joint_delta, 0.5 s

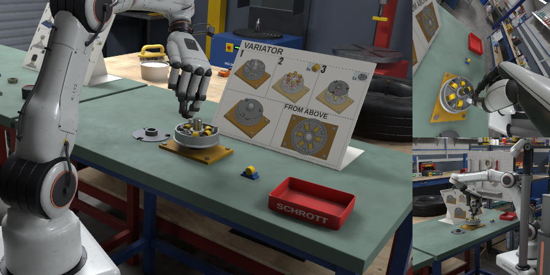R joints -32 19 80 -83 146 62, 495 168 985, -20 2 -98, -10 -100 0, 0, tips 27 48 179, 32 80 179, 8 57 91, -14 57 93, -30 55 85. Torso joints 354. Base. Camera -172 -873 1376, 54 76 -36, 83 -56 6

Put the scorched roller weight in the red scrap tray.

R543429589577325524500t502506497i499494498m500500500r500500499l500500500 B500500500
